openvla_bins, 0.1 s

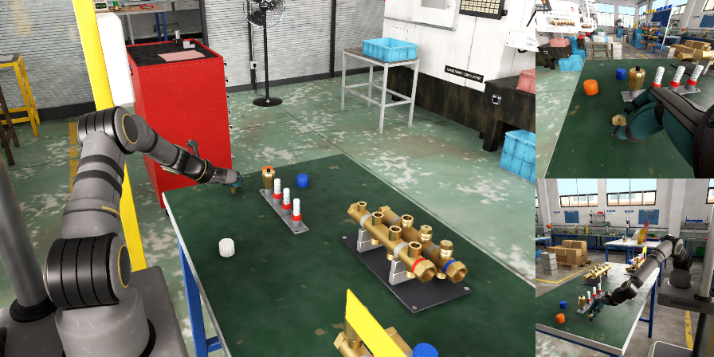R -99 18 1263, 16 37 91, 98 7 -20, 9, tips 12 24 105, 13 54 106, 5 36 62. Base. Camera 620, -4 -89 -46

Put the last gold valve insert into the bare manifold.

128 124 126 128 128 128 0 129 131 127 129 126 126 128 128 126 128 128 128
